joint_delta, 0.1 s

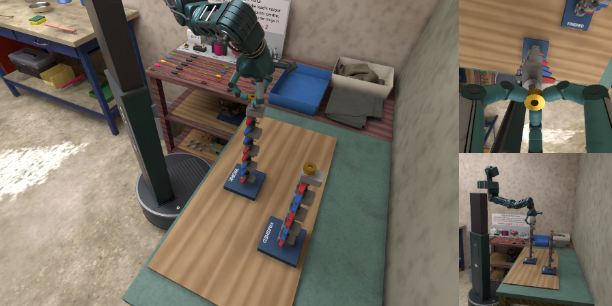R joints 95 75 32 43 -112 91, 97 -584 408, 0 1 -100, -99 -16 -1, 22, tips 0 -20 135, 16 9 136, -16 9 136. Torso joints 816. Base. Camera -300 -1049 842, 39 56 -73, 83 -56 2

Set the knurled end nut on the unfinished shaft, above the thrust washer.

R495501488496504491485t500512492i482490486m518489486 B500500500
